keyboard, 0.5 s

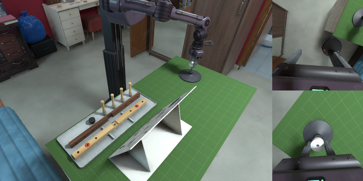R 392 657 1013, 0 100 0, 15 0 -99, 44. L 395 401 1462, 0 100 0, -49 0 -87, 110. Base. Camera 761, 0 67 75, 100 0 0

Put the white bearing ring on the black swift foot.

R> d1 f18 s1 x10
